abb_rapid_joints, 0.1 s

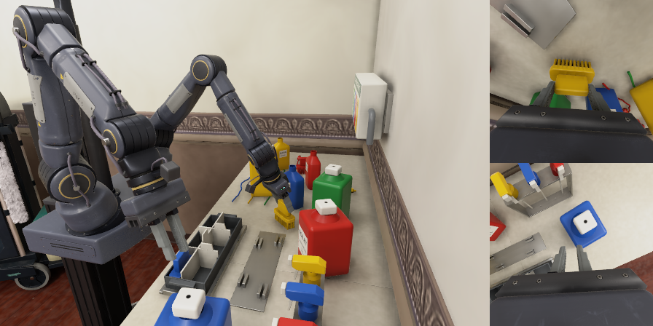R joints -57 20 -80 115 3 32 -3, 438 -341 252, 35 -13 -93, -35 -94 0, 20. L joints -22 54 -20 96 -50 30 -85, 553 183 78, 29 27 -92, -68 73 1, 63. Torso joints 582. Base. Camera 707 -747 593, -28 89 -35, 96 28 -4
T_ROB_R: MoveAbsJ [-57.0,20.5,-80.1,115.1,3.0,31.7,-2.5], vmax, fine, tool0;
T_ROB_R: g_MoveTo 20.5;
T_ROB_L: MoveAbsJ [-22.4,53.6,-19.5,96.0,-49.6,30.5,-85.1], vmax, fine, tool0;
T_ROB_L: g_MoveTo 63.3;
Set_torso [581.9];
Set_base [0.0,0.0,0.0];

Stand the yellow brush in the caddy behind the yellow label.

T_ROB_R: MoveAbsJ [-57.0,20.4,-80.1,115.1,3.0,31.6,-2.5], vmax, fine, tool0;
T_ROB_L: MoveAbsJ [-22.6,50.9,-18.5,96.4,-48.8,32.8,-86.7], vmax, fine, tool0;
T_ROB_L: g_MoveTo 53.5;
Set_base [-0.2,0.0,0.0];
